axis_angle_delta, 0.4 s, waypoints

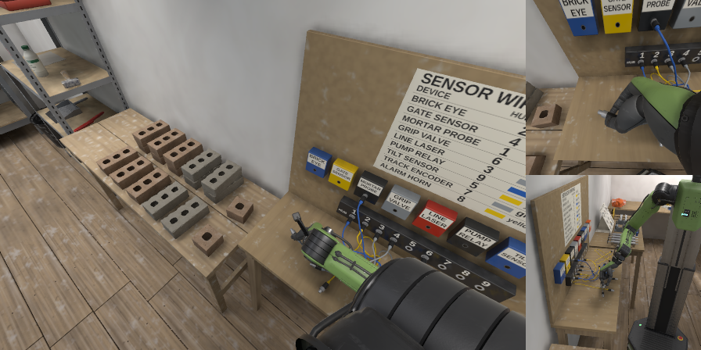R 385 -361 982, 53 24 -81, 3 -96 -26, 2, tips 18 36 124, 15 61 125, 7 45 62, -10 44 55. Base. Head -34 46. Camera 117 -46 1674, 58 -39 -72, -56 -83 0

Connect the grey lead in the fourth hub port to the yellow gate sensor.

position: 0.0 0.0 0.0; rotation: 0.69 0.61 0.40 0.2; gripper: 0.0; thumb: 0.1 1.5 -0.5; index: 0.3 -1.5 -0.5; middle: 0.0 0.0 0.1; ring: 0.0 0.0 0.1
base: 0.0 0.0 -3.8
